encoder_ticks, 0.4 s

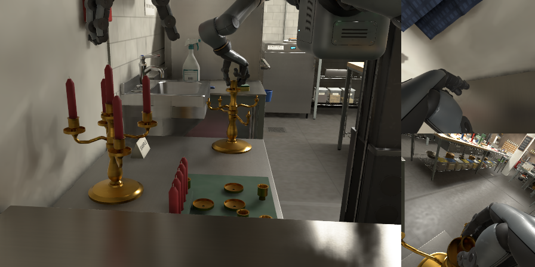R joints 65 90 -87 140 96 -101 -132, 311 -331 1060, 6 -19 -98, -94 -35 1, 21, tips 17 28 123, 25 65 124, 6 66 124, -13 40 60. L joints -15 76 31 126 57 -91 56, 461 489 1262, 0 0 -100, -82 -58 0, 96, tips 17 13 122, 29 -106 123, 6 -107 125, -18 -107 121. Torso joints 816. Base. Camera 321 1035 1280, 8 -95 -30, -100 -8 1
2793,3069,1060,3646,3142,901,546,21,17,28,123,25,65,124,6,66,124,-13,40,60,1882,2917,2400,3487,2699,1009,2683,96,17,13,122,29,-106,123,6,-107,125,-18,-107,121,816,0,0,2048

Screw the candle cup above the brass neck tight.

2792,3075,1070,3624,3185,916,583,6,18,42,119,25,60,123,6,62,122,-13,41,58,1882,2916,2402,3488,2699,1008,2683,96,17,13,122,29,-106,123,6,-107,125,-18,-107,121,816,0,0,2048
